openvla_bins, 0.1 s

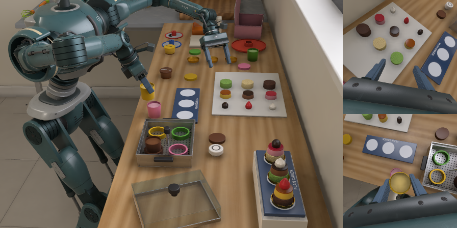R -86 -100 1552, 44 68 58, 35 46 -81, 51. L 203 -215 1803, 24 97 -6, -93 21 -31, 74. Base. Camera 838, -4 -86 -51

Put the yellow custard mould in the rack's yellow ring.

125 137 112 128 133 131 105 141 118 144 128 113 118 172 128 128 128
